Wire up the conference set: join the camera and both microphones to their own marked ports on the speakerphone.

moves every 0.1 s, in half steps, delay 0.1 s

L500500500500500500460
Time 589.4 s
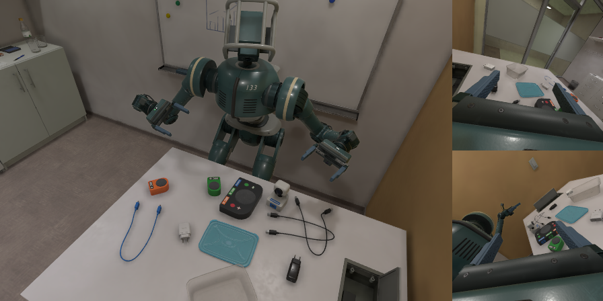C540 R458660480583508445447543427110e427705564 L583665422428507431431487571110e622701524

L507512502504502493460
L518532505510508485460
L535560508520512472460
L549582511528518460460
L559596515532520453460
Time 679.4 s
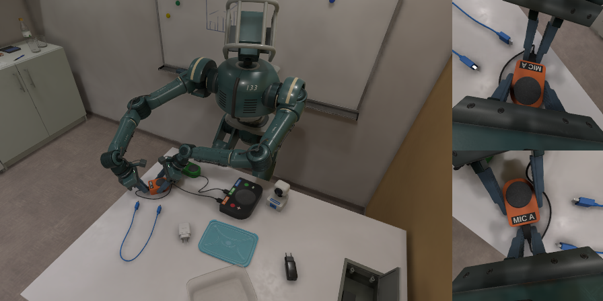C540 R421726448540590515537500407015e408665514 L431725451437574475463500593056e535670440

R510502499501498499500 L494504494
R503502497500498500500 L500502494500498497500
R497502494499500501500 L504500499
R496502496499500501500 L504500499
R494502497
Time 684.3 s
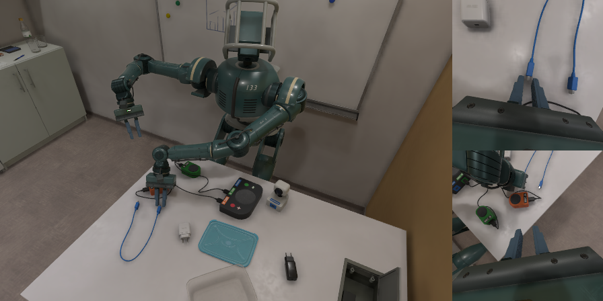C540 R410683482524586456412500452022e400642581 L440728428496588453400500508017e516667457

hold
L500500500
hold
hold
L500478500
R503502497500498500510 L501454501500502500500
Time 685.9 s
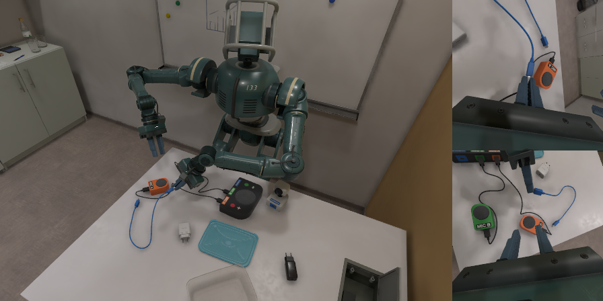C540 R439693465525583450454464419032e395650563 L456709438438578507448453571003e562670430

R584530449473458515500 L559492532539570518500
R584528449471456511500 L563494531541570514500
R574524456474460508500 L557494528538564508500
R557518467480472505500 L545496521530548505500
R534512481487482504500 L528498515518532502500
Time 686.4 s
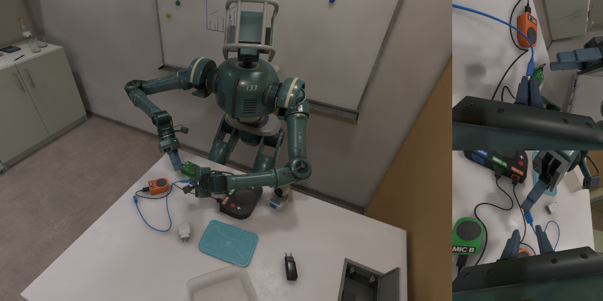C540 R460700452536573442489442419032e396661547 L471707445451558565498425566003e570677432

R516504490 L514500506
L503500503501504499500
hold
hold
hold
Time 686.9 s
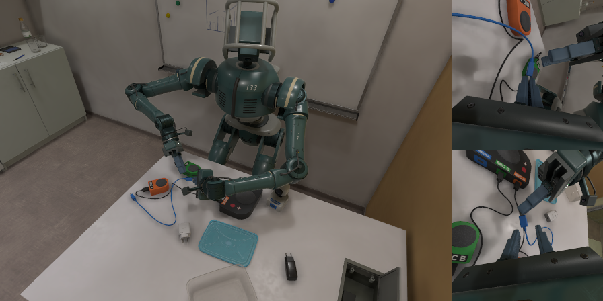C540 R463701451538571441495438421032e397663543 L474707446458554573505421561003e567678433

hold
hold
hold
R513508499
R524518496
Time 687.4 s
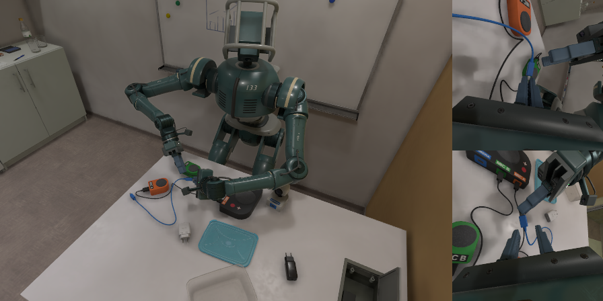C540 R463701451538571441494439421032e397663544 L474707446458554573504421562003e567678433

R528524492e508514476
R523526489
R513524488
R504520487
R500512492
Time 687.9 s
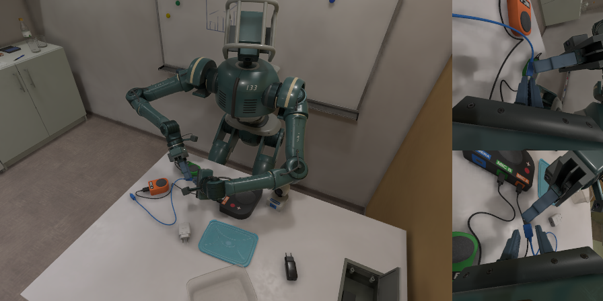C540 R468707448538571441494439421032e399667539 L474707446458554573504421562003e567677433

hold
hold
R500500500500500500468
hold
hold
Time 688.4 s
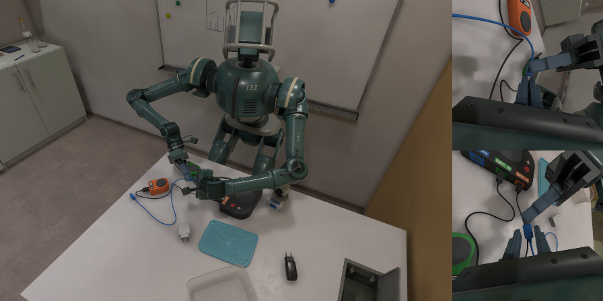C540 R469708447538571441494439421022e399668538 L474707446458554573504421562003e567678433

hold
hold
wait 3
L500498497500500500517
hold
hold
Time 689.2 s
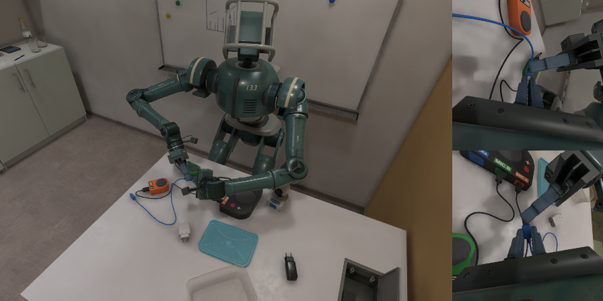C540 R469709447538571441494439421015e399668538 L474707446458555573504421562008e567677433

hold
hold
hold
L513500499
L537500495
R496496499507504499500 L544492474486490503540
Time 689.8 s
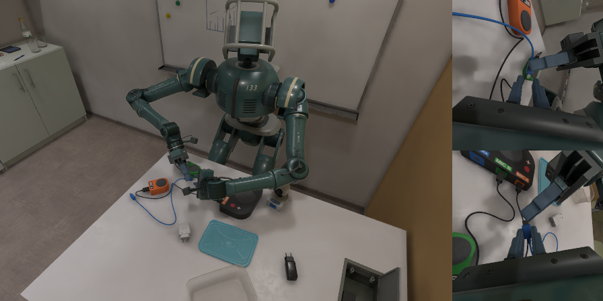C540 R468709447538571441494439421015e399668538 L476707446458555573504421562020e568677432

R492494497518510496500 L532478441459474503540
R487488493533520491500 L514466414438462504540
R482482490547528485500 L506460403429458501540
R478478491557532484500 L506458397428458497540
R477476494560534484500 L508452395428458494538e521446488
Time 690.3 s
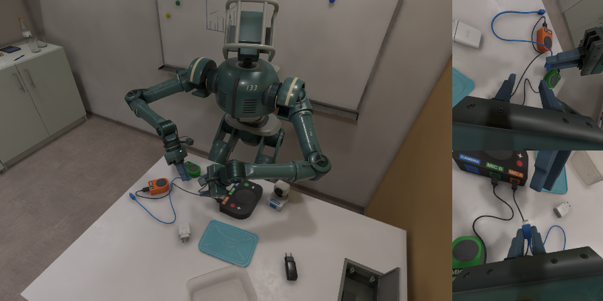C540 R465706446536583457477463410015e400665532 L482700427443577528484456589053e585668429

R483480494553530485500 L509456408435464493500
R486482494540522489500 L509464425448470492500
R492490497524514493500 L507478452468480492500
R496496499 L502488479
L500498494496498499500
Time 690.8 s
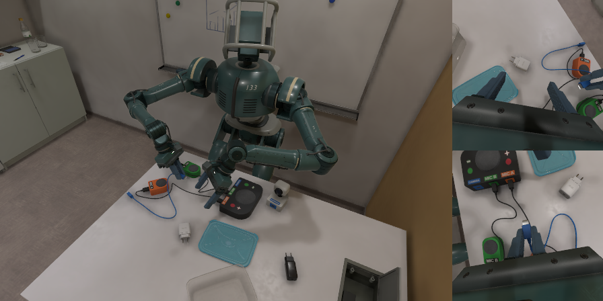C540 R461702445538590481457499410015e403661520 L484691409447582478459498591087e587658426

L500502500
hold
hold
hold
hold
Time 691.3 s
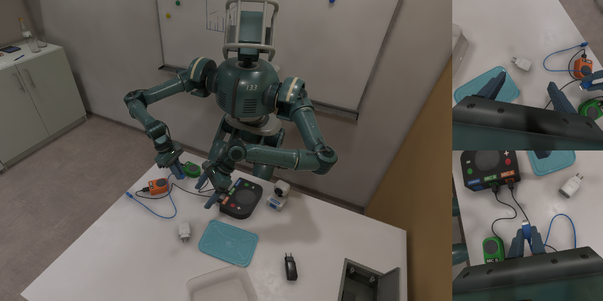C540 R461702445538591481456500410015e403661520 L484691409448582476459500591087e586657426

B499500502
B496499511
B491498525
B486497541
B481496553
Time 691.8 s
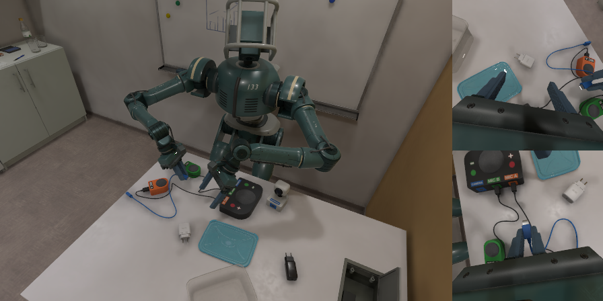C540 R465702444539590483459500409015e404661518 L488691409449582475456500590087e590657430

B477495563
B475495571
B474494575
B474494575
B474494572
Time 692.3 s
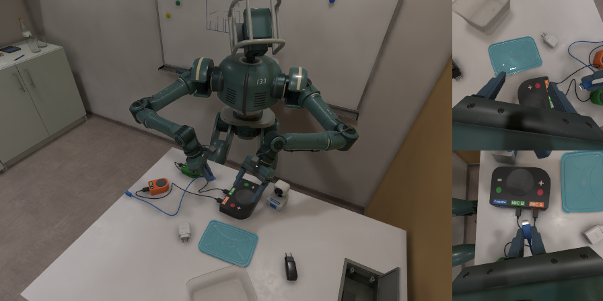C540 R493702444542591493484500401015e415661501 L526691416457582462434500575087e616657459

B477495566
B480495558
B484496545
B489498532
B494499517
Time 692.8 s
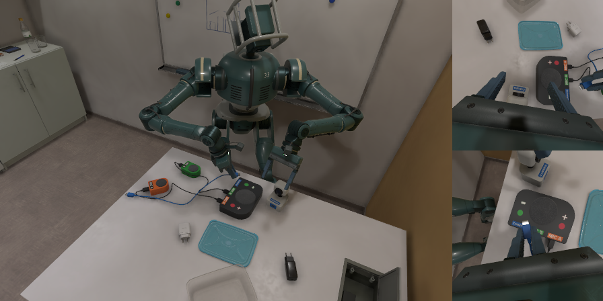C540 R516702450542591502505500400015e428661488 L553691429466582454420500560087e633657492

hold
hold
hold
hold
hold
R506506486 L508518509496500504494
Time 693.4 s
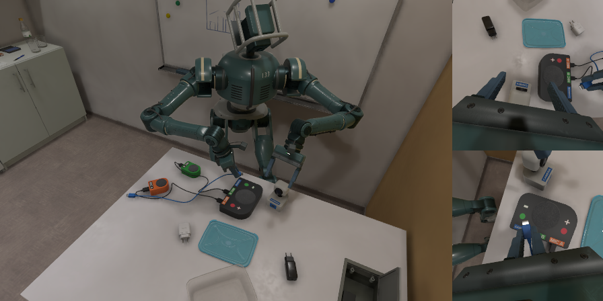C540 R517702450542591503507500400015e430661486 L555691430467582453419500558087e635657497

R513510471 L515540519489500508500
R519514462 L526564530483500514500
R519514459 L530574537477500517500
R519514457 L533578540476500518500
R521514455 L529576536477500519500
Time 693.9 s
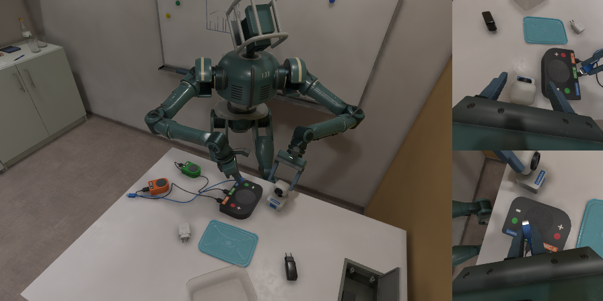C540 R521704443542591503507500400015e435662483 L560703436460573444419500558081e644666508

R521514458 L517562520484500512500
R519514459 L504552504491500505500
R519514457 L493542490
R518516458 L488540484
R518514461 L488536484e482514484
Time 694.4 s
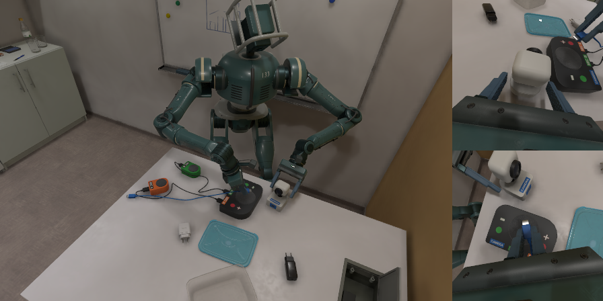C540 R526708432542591503507500400015e445663479 L563718440454561436419500558081e648675520

R515512466 L490530487
R510506479 L495518491
hold
hold
L501500499500500500460
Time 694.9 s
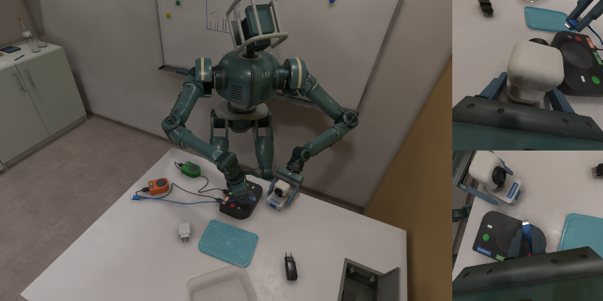C540 R529711425542591503507500400015e452663476 L561725437454562436419500558081e645678517

L501500499500500500460
L500500500500500500460
L499500501500500500490
L499500501500500500490
L499500501500500500490
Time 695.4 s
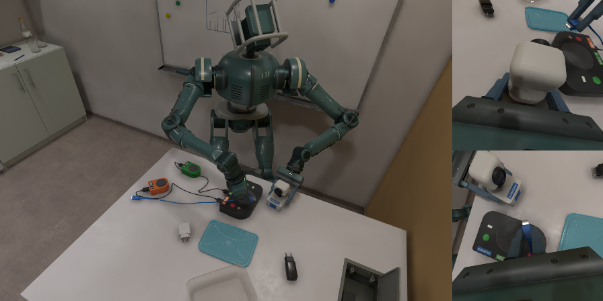C540 R529711425542591503507500400015e452663476 L562725437454561436419500558068e645678517

hold
hold
hold
hold
hold
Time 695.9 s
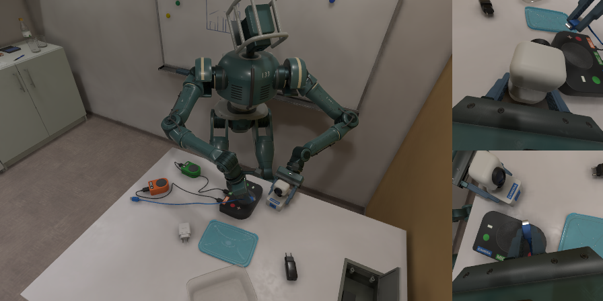C540 R529711425542591503507500400015e452663476 L561725437454561436419500558068e645678518

R516502496 L507492493500502500500
R531504495 L514486486500506500500
R541506494 L520486481500518500500
R543504492 L517490483500528500500
R537504492 L520492483500528500500
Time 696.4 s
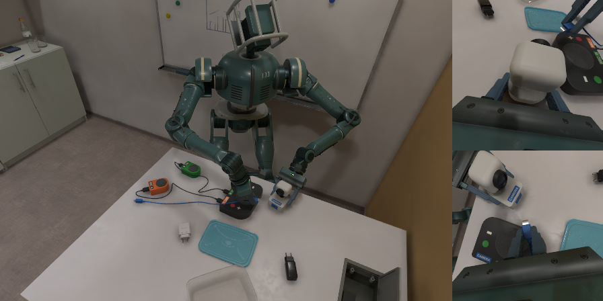C540 R534711424542591503507500400015e457663475 L563724435451562439422500563068e646674516

R533504494 L522492485499524501500
R530504494 L523492483499524501500
R533504494 L524496482500526500500
R534504495 L522496482500528500500
R537508495 L520498483499532501500
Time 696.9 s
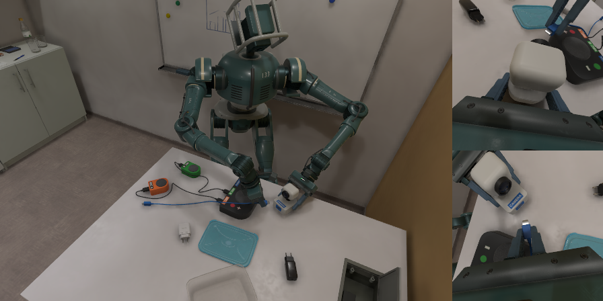C540 R544712422542591503507500400015e467663473 L569723430438563453439500580068e648662511

R538512494 L522496482497536503500
R535516496 L526496481497536503500
R527516499 L526496481499536501500
R521518499 L529496481500536500500
R520518500 L529496481500538500500
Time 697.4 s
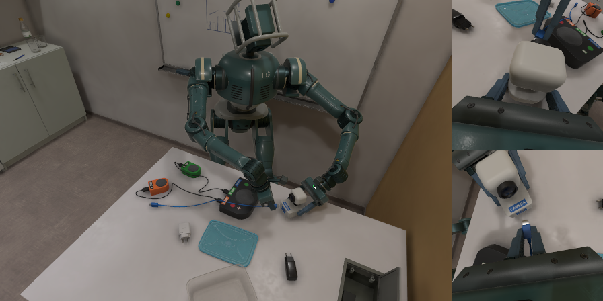C540 R553716421542591503507500400015e476663473 L576723426426562474467500594068e642670508

R517520500 L526498484499532501500
R516522502 L520498486499526501500
R514522500 L514504489499516499500
R516522502 L510506490
R514520500 L507508496
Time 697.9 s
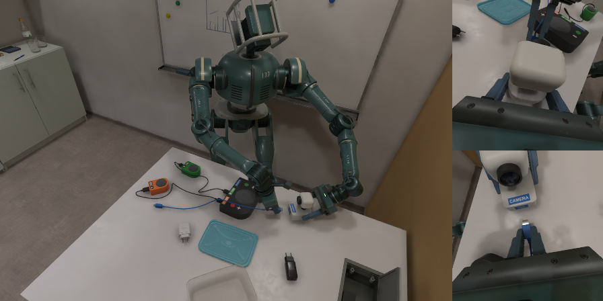C540 R557721421542591503507500400015e482665474 L581723422421561493492500600068e630670497

R516520502
R510514502 L501498499500500503500
R504508501
L500498500500500500500
hold
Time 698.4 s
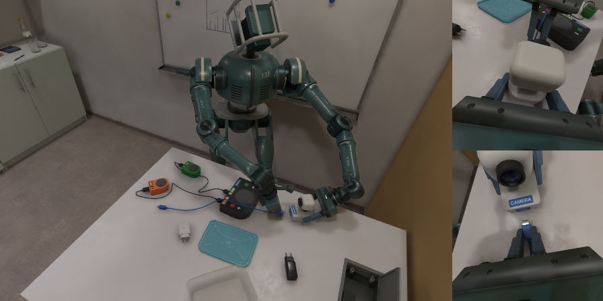C540 R560726421542591503507500400015e487666475 L582725421421561494493500600068e628671496

L501498501
hold
hold
R503498500
R511498500500502500500
R521498502500504500500
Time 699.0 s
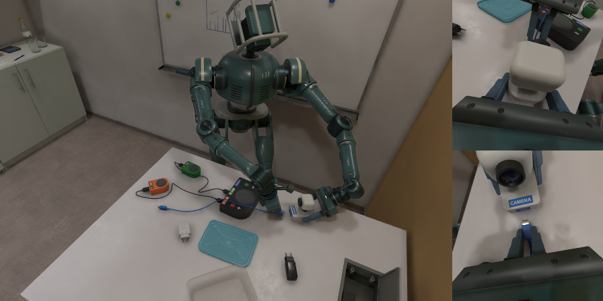C540 R560726421542591503507500400015e487666475 L582725421421561494493500600068e628671496

R523500500
R521500502
R517500500
R516498502
R513498502
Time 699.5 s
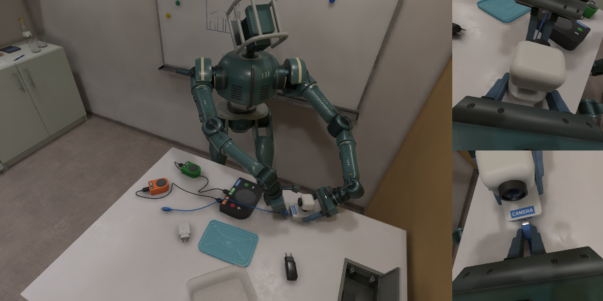C540 R565725422542591502505500400015e493665476 L582725421421561494493500600068e628671496

R511498500
R508500500
R507502502
R506502503
R504502501
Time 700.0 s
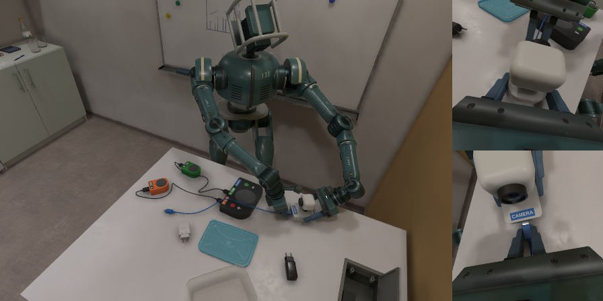C540 R567726421542591502505500400015e495665477 L583725421421562494493500600068e629671496

hold
R504498501
hold
hold
R513498502500500497500 L490500501501502501500
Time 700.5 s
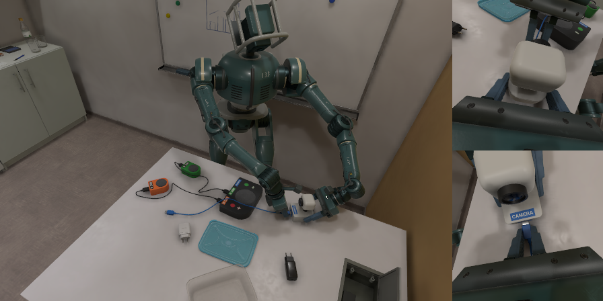C540 R567726422542591502505500400015e495665477 L583725421421562494493500600068e629671497

R520500503500500494500 L484502501
R524500502 L477504500501502504500
R525500503499500493500 L470508501
R530500505500500492500 L465510501501502504500
R528500506 L460512502500502506500
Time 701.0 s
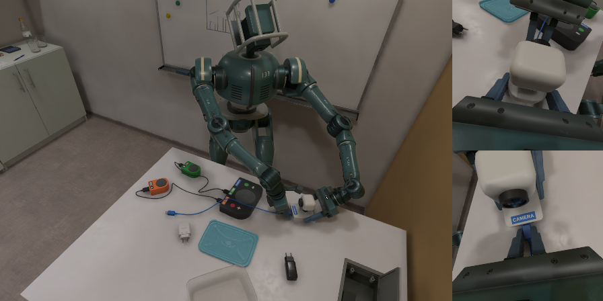C540 R568726421543590502505500400015e498664478 L583725420421561493492500600068e628671496

R528500506 L459512503
R530500508500500492500
R530500508
hold
L462512503
R524500508499500493500 L467510504501504504500
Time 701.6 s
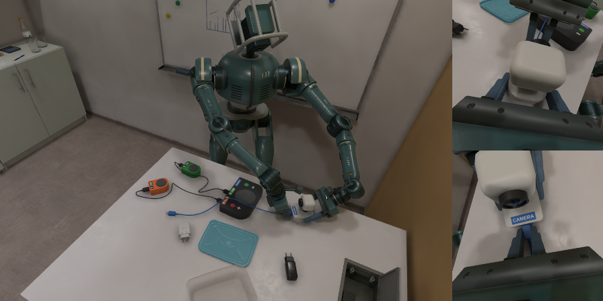C540 R568726421543590502505500400015e499664478 L583725420421561493491500600068e628671496

R520500506500500494500 L473508504
R514498506500500497500 L479504504500504503500
R508498506 L487502504501504501500
R500498506500500500500 L494500506
R493498504500500503500 L500498506501502499500
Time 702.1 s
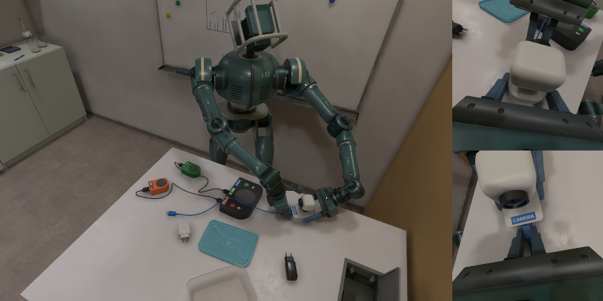C540 R568726421543590502504500400015e497664477 L583725421421561494493500600068e628671496

R491498503 L503498503
hold
hold
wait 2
R496500499 L504500499
R497502497500500500512 L501504499499500499514
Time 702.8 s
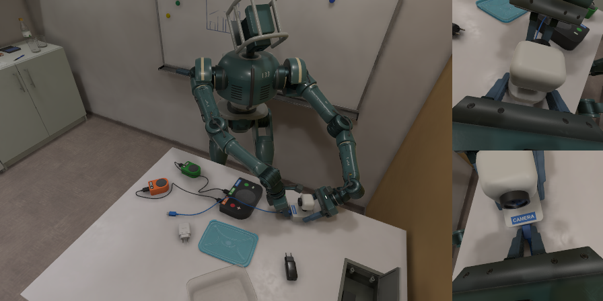C540 R568726422542591502504500400015e495665477 L582725421421561495494500600068e628671496

hold
hold
hold
R497498500 L501496501
R484482501 L510478502
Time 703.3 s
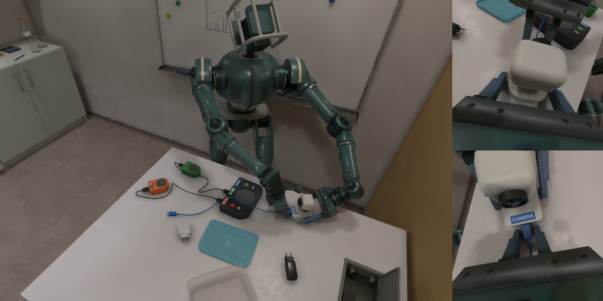C540 R567726422542591502505500400027e496665477 L583725421422562495494500600082e628671496

R466462499500500500509 L518454502
R443446496500508500500 L530426502
R428442494501520499500 L535408502
R420456491501546499500 L532416502
R418474490501568501500 L524440502501500501500
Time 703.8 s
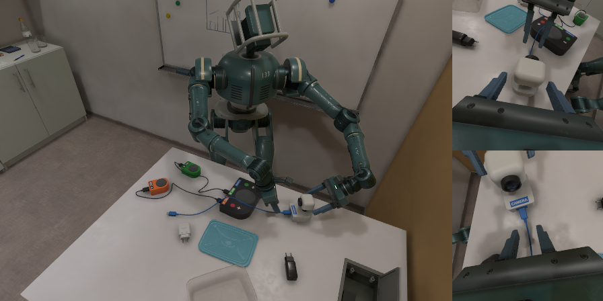C540 R554715421542591497494500400036e479663473 L589709421422562494493501600082e634665498

R418486490501580501500 L513470502
R421488490503584500500
R417490491503584500500
R414492491503582500500
R410498493503582500500e449502516 L500500500
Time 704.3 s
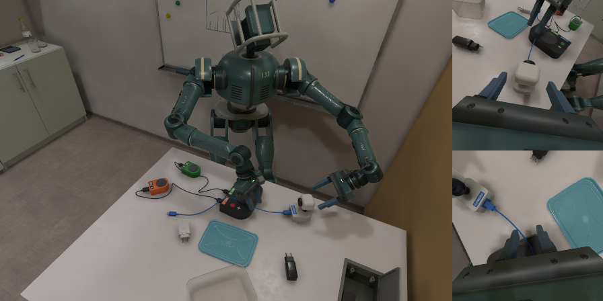C540 R535711418531591473435500424036e455660475 L591703422421561495493500600082e637661499

R410500493501582499500e459506515
R405502494501584501500
R405502494501584501500
R408506497503584500500
R415508498501582499500
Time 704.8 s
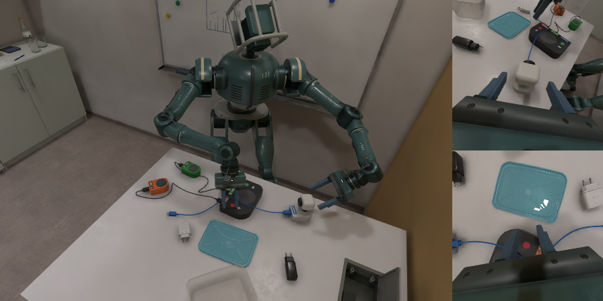C540 R508711416501592460400500497036e444661478 L591703422421561495493500600082e637661499

R415510498501582499500
R412514501501584499500
R409514501503584500500
R411512502503584500500
R414512503501584499500
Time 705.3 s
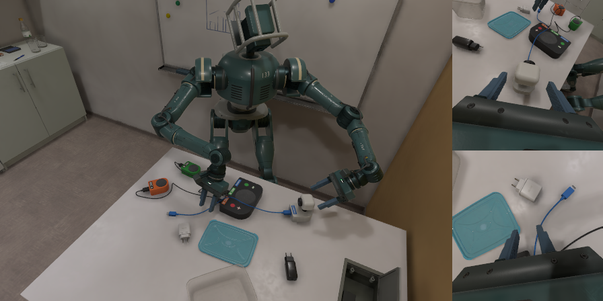C540 R485714416475592471425500566036e441663480 L591703422421561495493500600082e637661499

R414514505500584500500
R414514505500584500500
R419512505500580500500
R435510504501566499500
R453508503501548499500
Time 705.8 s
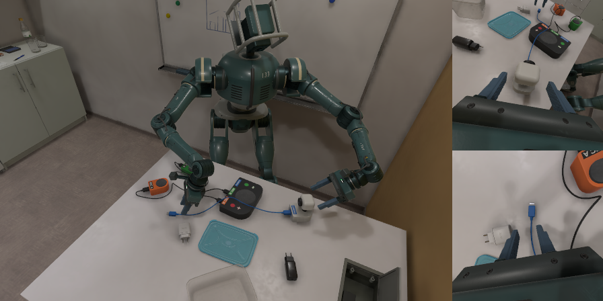C540 R463717417462592496489500599036e441664481 L591703422421561495493500600082e637661499

R474504502500526500500
hold
hold
hold
hold
R484514504500500506497
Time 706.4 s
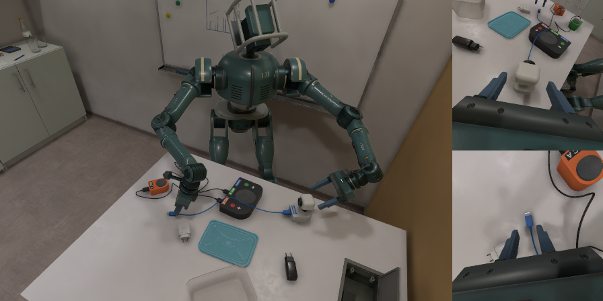C540 R459718418462593502505500600036e441665481 L591703422421561495493500600082e637661499

R472528508500502508500
R473542509501502507500
R486544505
R494538503
R499522499499500501500
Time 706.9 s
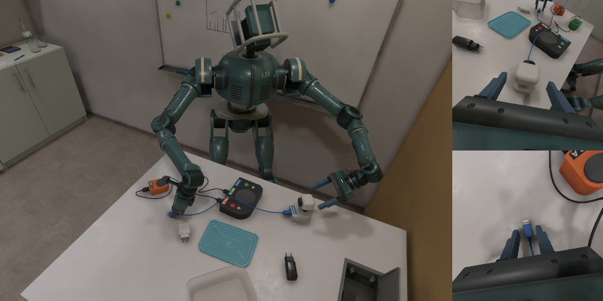C540 R454727419458591503506499600033e440668483 L591703422421561495493500600082e637661499

R501510499
hold
hold
R500502500500500500467
R500500500
hold
